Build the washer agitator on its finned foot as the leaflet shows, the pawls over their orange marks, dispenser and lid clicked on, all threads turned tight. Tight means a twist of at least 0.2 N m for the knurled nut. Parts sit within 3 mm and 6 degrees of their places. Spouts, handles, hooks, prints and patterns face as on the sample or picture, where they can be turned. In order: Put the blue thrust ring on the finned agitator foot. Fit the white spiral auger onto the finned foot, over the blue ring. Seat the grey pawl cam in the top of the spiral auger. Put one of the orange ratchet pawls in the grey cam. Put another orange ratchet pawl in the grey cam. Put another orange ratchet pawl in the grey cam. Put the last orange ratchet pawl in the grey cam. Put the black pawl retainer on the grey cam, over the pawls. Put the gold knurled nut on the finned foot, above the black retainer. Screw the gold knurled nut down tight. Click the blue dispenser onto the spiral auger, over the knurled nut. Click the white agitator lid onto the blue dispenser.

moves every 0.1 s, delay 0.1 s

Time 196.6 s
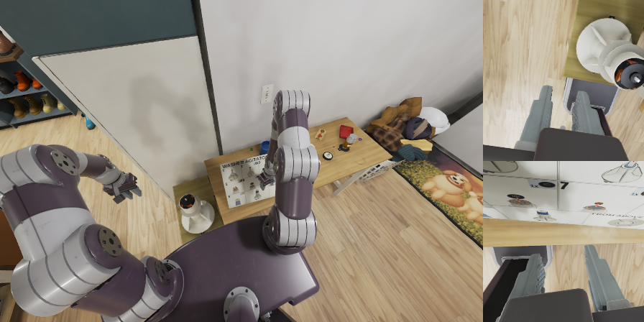C555 R537691350499600500586501551045e540565346 L382662325500600499593500536026e411554287

R550499521
R550498523500498499500
R551498524500498500500
R551499523501498500500
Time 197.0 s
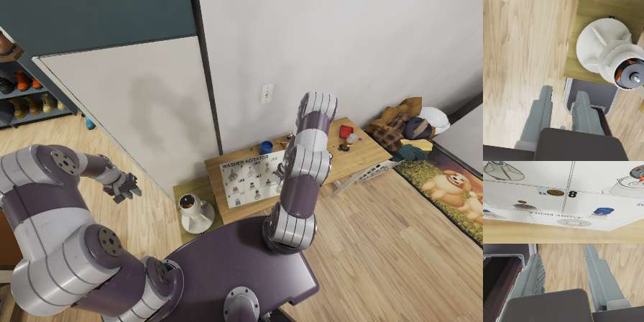C555 R559691359500600500584500554045e556567344 L382662325500600499593500536026e410554287

R550499523501498499500
R548499524500498499500
R546501524500498499500
R539507521501498499500
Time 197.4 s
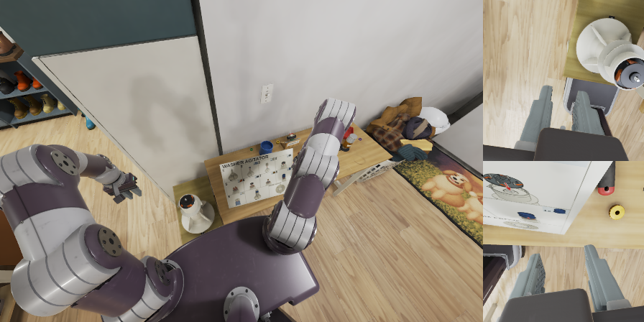C555 R580692370499600500582501557045e567574343 L382662325500600499593500536026e410554287

R530515517
R524528514500499499500
R521540512500499499500
R518545510501499499500
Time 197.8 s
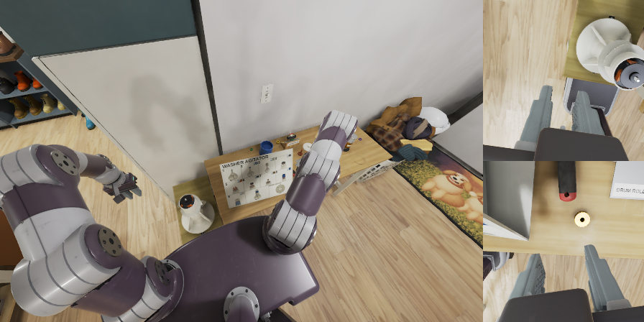C555 R593701377499600499581501559045e573590345 L382662325500600500593500536026e410554287

R515544508
R509535505
R505524503e490546485
R502512501
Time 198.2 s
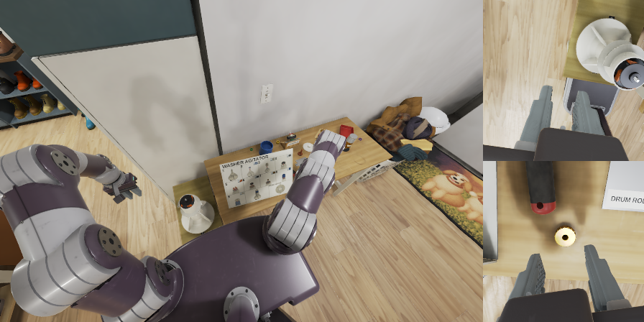C555 R599719380499600500581501559045e574609344 L382662325500600499593500536026e410554287

R498505497
hold
hold
hold
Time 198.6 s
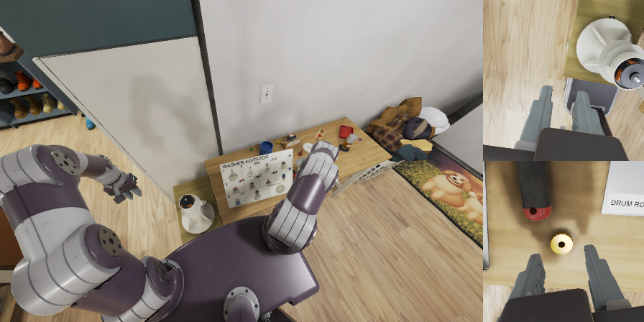C555 R599721381500600500581500559045e573613342 L382663325500600499593500536026e410554287

hold
R499499498
R498499498
hold
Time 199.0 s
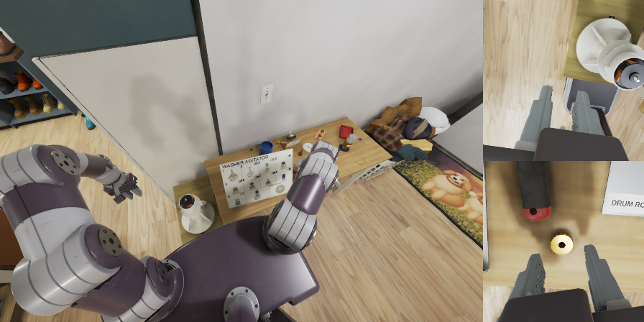C555 R599721381500600500581500559045e572613342 L382663325500600499593500536026e410554287

hold
hold
R499506499
R499514499
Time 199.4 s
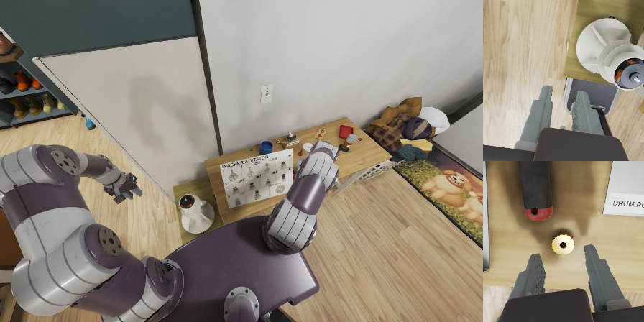C555 R599723381500600500581500559045e572615342 L382663325500600499593500536026e410554287

R499518499
R499518499
R500514499
R500509499
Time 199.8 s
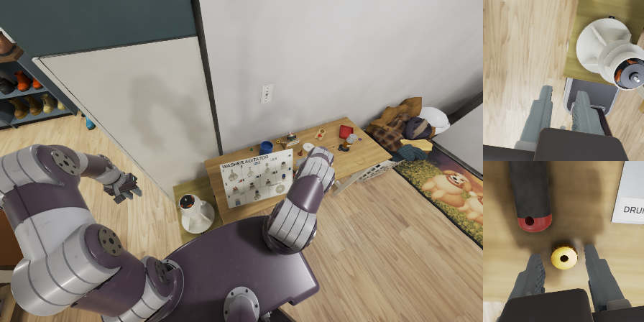C555 R599731381500600500581500559045e572623341 L382663325500600499593500536026e410554287

R499504499
hold
hold
hold
R500499498500499500478
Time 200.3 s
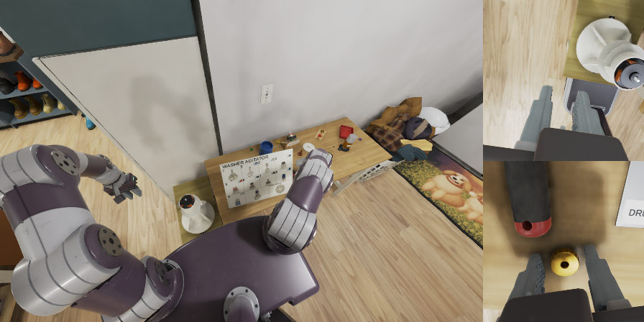C555 R599732381500600500581500559045e572625341 L382663325500600499593500536026e410554287

hold
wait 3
R500498499500500500493
R500498499500500500504
hold
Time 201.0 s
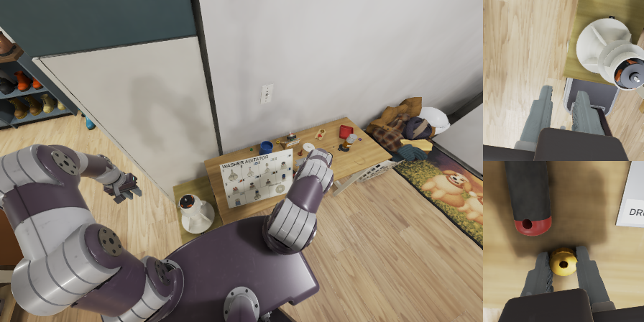C555 R599732381500600500580500560028e572625341 L382663325500600499593500536026e410554287

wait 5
R499498500
hold
hold
hold
R500492498 L498500492
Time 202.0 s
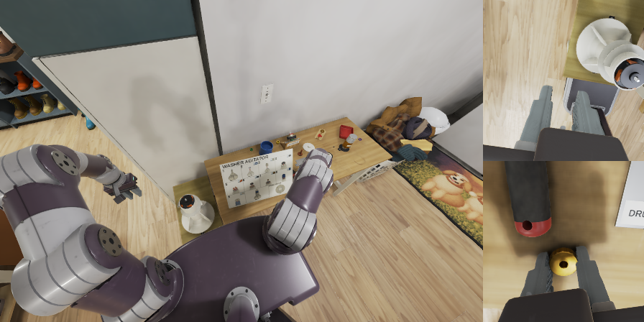C555 R599732381500600500580500560028e572625341 L382663325500600499593500536026e410554287

R499483498 L496500483
R496472496500499500500 L494500473
R492461494500496500500 L492499466
R487454491500493501500 L492499462
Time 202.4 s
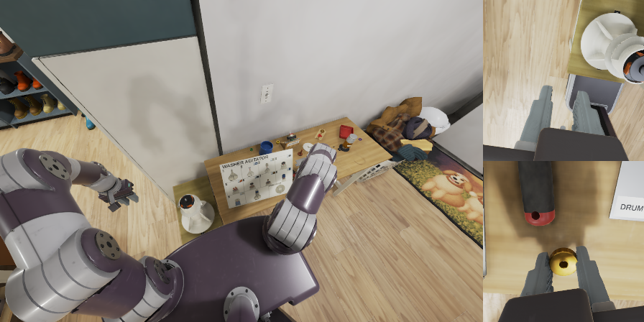C555 R597721380501600501579499562028e572611341 L380663314500600500593500536026e409551281

R483452489499491501500 L492500463
R479452487499490500500 L494500471
R476454485499488500500 L496500480
R474456484499487501500 L497500490
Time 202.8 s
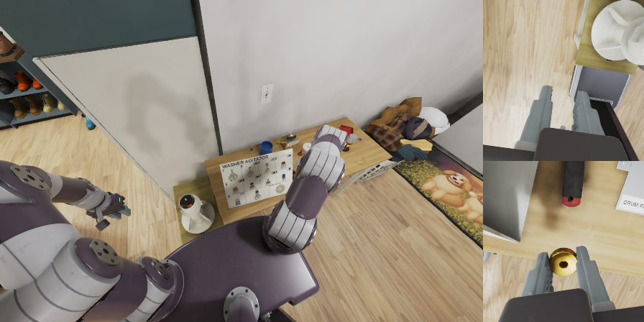C555 R588700375501600501568498573028e567587340 L378663302501600500593499536026e408549275

R472459483499486501500
R467469482499483501500
R462480479499481501500
R458491477499479500500 L500499498
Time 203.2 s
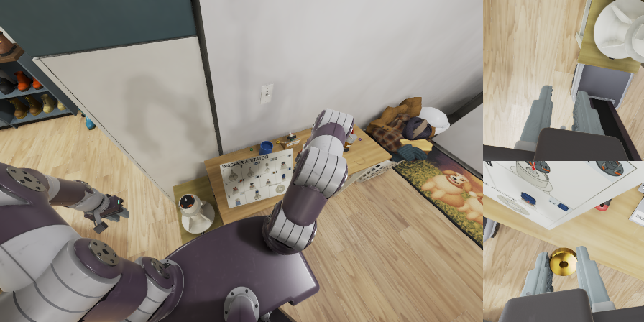C555 R574687367500600501548499588028e558571334 L377663302500600500593500536026e408549275

R454497476499477500500
R452499476500476501500
R451499477500476501500
R451499478500476501500
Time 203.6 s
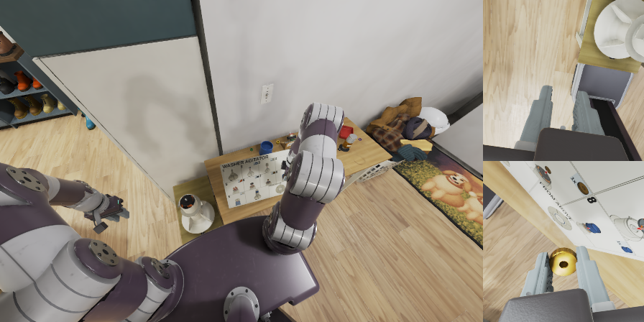C555 R553686357500600501515499599028e546565332 L377663302500600500593500536026e408549275

R450499479499475501500
R450500480499476501500
R450500481500476501500
R449499482500475501500
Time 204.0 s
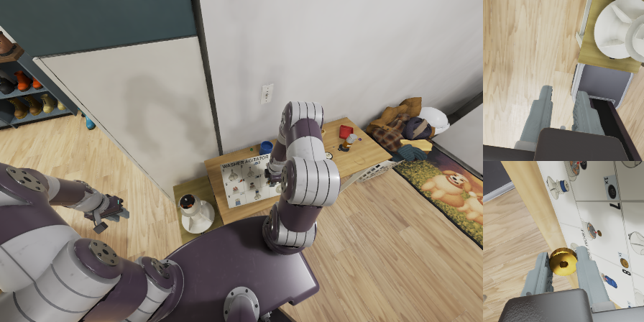C555 R532687349500600501478500597028e531562331 L377663302500600500593500536026e408549275

R449499483500476501500
R449500484500476501500
R448500486499475501500
R448499487499475500500
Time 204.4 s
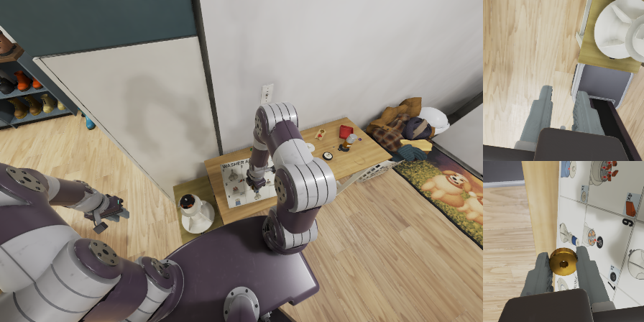C555 R509687343500600500444500583028e515562328 L378663302500600500593500536026e408549275

R447499488500476501500
R447499488500476501500e467505485
R447500489500476501500e469505485
R447499490499476501500e471507486 Le501500499
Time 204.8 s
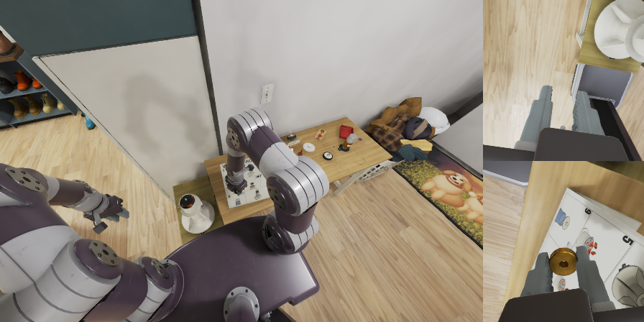C555 R487686338501600501418500557028e499563321 L378662302500600500593500536026e409548275

R447499491499476501500
R447500493499475501500
R447500494500475501500
R447500495500476502500
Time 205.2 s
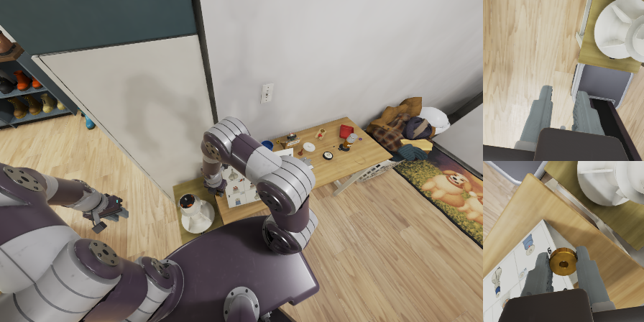C555 R463686336501600500403501523028e487566316 L378662302501600500593500536026e409548275

R447499496500476502500
R448499497500477501500
R448500498500477501500
R449501499500477501500
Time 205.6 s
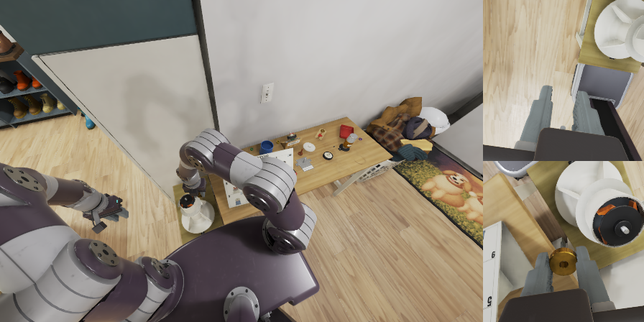C555 R440686335501600500401501488028e476573314 L378662302501600500593500536026e409548275

R454502499500479501500
R467505500500485501500
R480508500500491501500
R491506499500495501500
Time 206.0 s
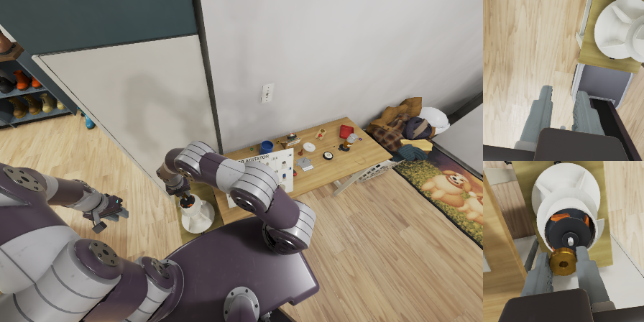C555 R425688335501600500406501465028e469582313 L378662302501600500593500536026e410548275

hold
hold
hold
hold
hold
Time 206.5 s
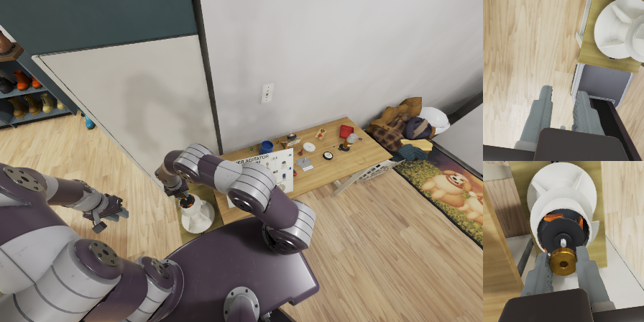C555 R424689335500600500407500463028e468583313 L378662302501600500593500536026e409548275

R501500500
R502500501
hold
hold
hold
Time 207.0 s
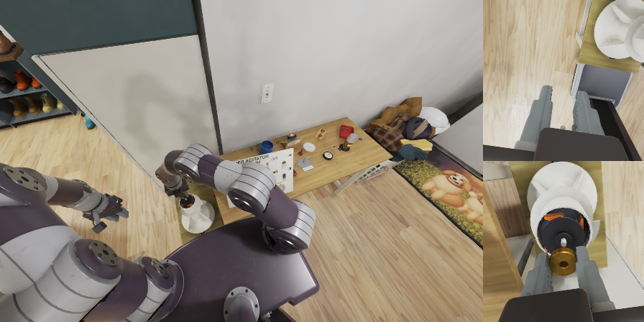C555 R424689336500600500407500463028e468583313 L378662302501600500593500536026e409548275

R501506500
R501513501
R501515502
R501513502
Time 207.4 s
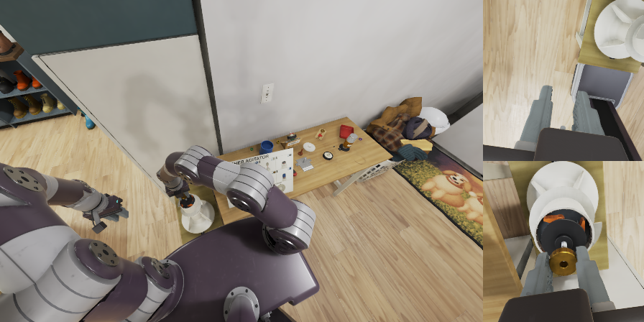C555 R424694336500600500407500463028e467587314 L378662302501600500593500536026e409548275

R501508500
hold
hold
hold
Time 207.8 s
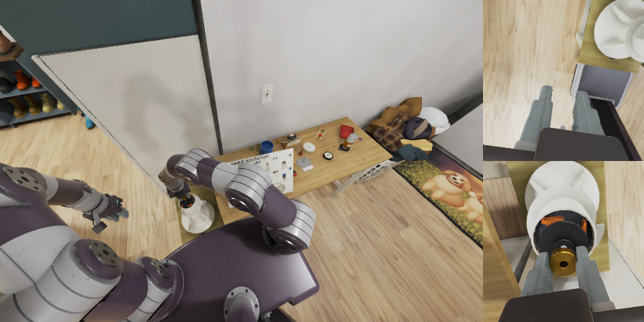C555 R424696337500600500407500463028e467589314 L378662302501600500593500536026e409548275

R502501499
R501504499
R501505499
R501504499
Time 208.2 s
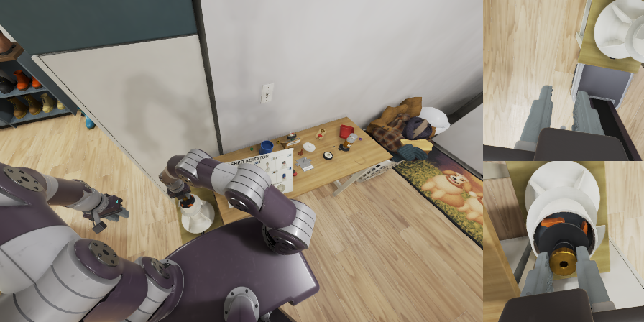C555 R424698336500600500407500463028e466591314 L378662302501600500593500536026e409548275

hold
hold
hold
R502501499
R502502499500504500500
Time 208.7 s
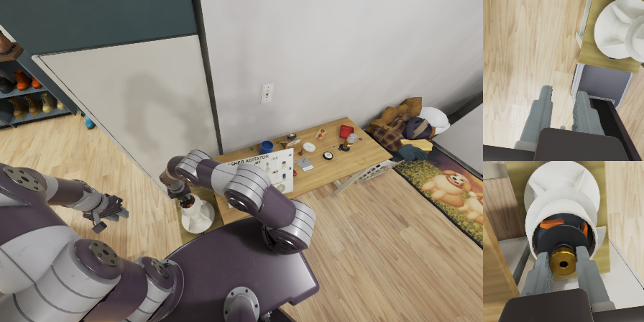C555 R424699336500600500407500463028e466592314 L378662302501600500593500536026e409548275

R502501500500523500500
R502500500500542500500
R502499500500551500500
R502499500500552500500
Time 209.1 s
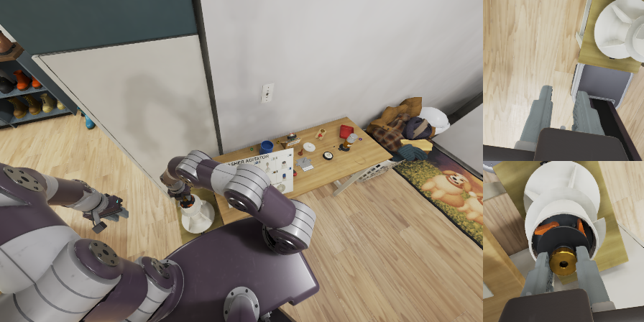C555 R424700336500600500400500507028e466592314 L378662302501600500593500536026e409548275

R502499499500552500500
R502499499500553500500
R502499499499553500500
R501499499499553500500
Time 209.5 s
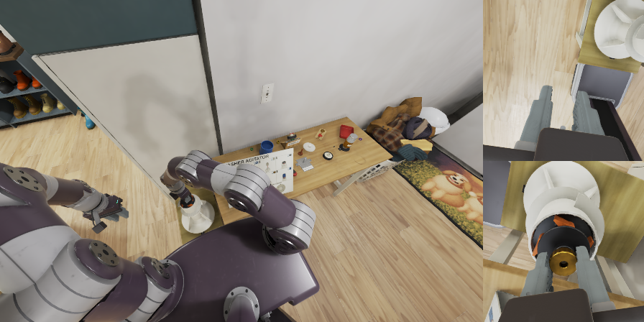C555 R424700336500600500437500577028e466592314 L378662302501600500593500536026e409548275

R501499500500552500500
R502498500500552500500
R501498500500553500500
R501498500500553500500
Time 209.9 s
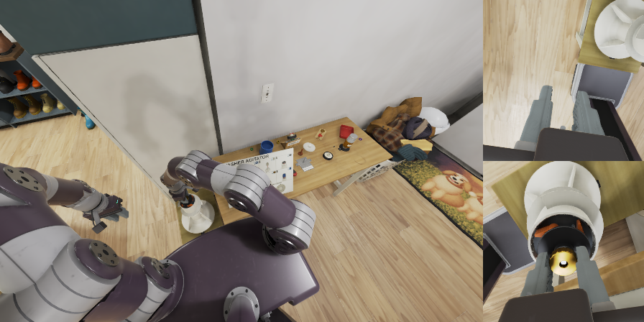C555 R425700336500600500512500599028e466592314 L378662302501600500593499536026e409548275

R501498500500553500500
R501498500500552500500
R501498500500552500500
R501498500500553500500
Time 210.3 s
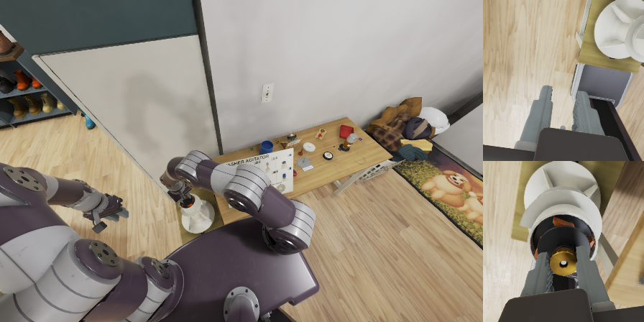C555 R424700336500600500580499560028e466592314 L378662302501600500593500536026e409548275

R501498500500553500500
R501498501500553500500
R501498501500553501500
R501498501500553501500
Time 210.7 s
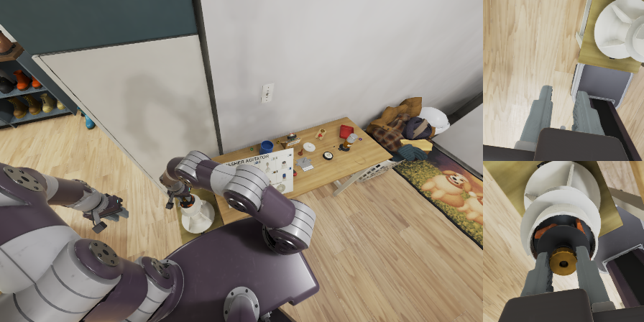C555 R424700336501600500598499482028e466592314 L378662302501600500593500536026e410548275

R502498501500552500500
R502498501500552500500
R502499501500553500500
R502499501500553500500
